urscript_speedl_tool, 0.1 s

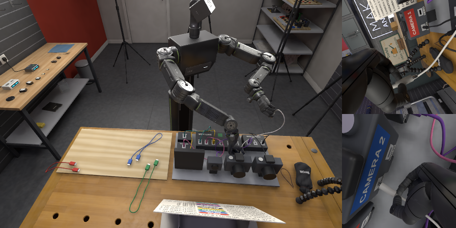R 348 858 579, 73 45 -52, -52 85 2, 0, tips 14 30 90, 16 44 91, 6 38 53, -9 35 47, -18 35 43. L 533 709 740, 80 41 -44, 45 8 89, 2, tips 15 -26 90, 16 -45 92, 6 -38 52, -9 -36 47, -18 -35 43. Base. Camera 925, -2 68 74, 100 4 0

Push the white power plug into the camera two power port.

speedl(in_tool([0.016, 0.006, 0.008, 0.00, 0.00, 0.00]), a=5) # right
rq_move(255) # right
set_thumb([0.000, 0.000, 0.000]) # right
set_index([0.000, 0.000, 0.000]) # right
set_middle([0.000, 0.000, 0.000]) # right
set_ring([0.000, 0.000, 0.000]) # right
set_little([0.000, 0.000, 0.000]) # right
speedl(in_tool([0.001, -0.005, 0.000, 0.00, 0.00, 0.00]), a=5) # left
rq_move(254) # left
set_thumb([0.000, 0.000, 0.000]) # left
set_index([0.000, 0.000, 0.000]) # left
set_middle([0.000, 0.000, 0.000]) # left
set_ring([0.000, 0.000, 0.000]) # left
set_little([0.000, 0.000, 0.000]) # left
set_base([0.002, -0.001, -0.01])
